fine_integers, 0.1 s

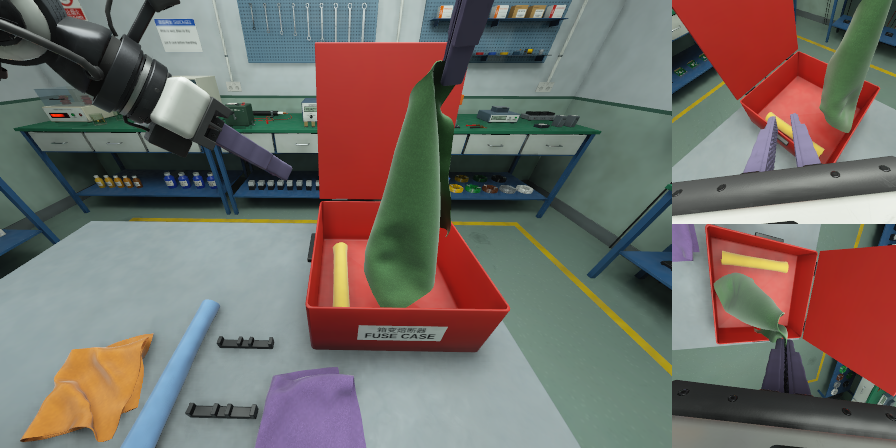R 493 -144 1308, 42 -13 -90, 90 -4 42, 2. L 503 96 1177, 50 -56 -67, -71 -70 5, 21. Base. Head 0 36. Camera 158 0 1318, 81 0 -59, 0 -100 0
49339,-14395,130790,19937,18681,3112,197,50336,9587,117703,23913,-9711,10334,2146,0,0,0,10,6301

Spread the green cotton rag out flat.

49336,-14390,130785,19931,18682,3129,7,50333,9595,117720,23877,-9681,10348,2842,-2,-1,0,10,6321
